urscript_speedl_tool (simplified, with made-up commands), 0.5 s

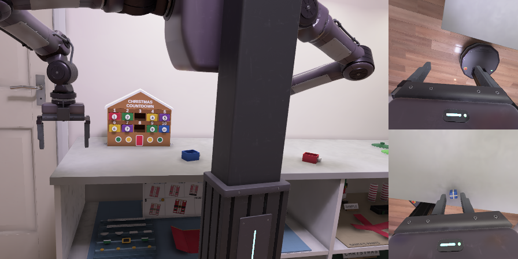R 286 333 1131, 0 100 -1, 90 1 43, 35. L -369 240 862, 0 100 0, 93 0 36, 110. Base. Camera 372, 1 20 98, 100 -6 0

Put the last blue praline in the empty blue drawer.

right: speedl(in_tool([0.000, -0.001, 0.036, -0.02, 0.01, 0.00]), a=5)
right: rq_move(215)
left: speedl(in_tool([0.000, 0.000, 0.000, 0.00, 0.00, 0.00]), a=5)
left: rq_move(0)
set_base([0.000, 0.000, 0.000])
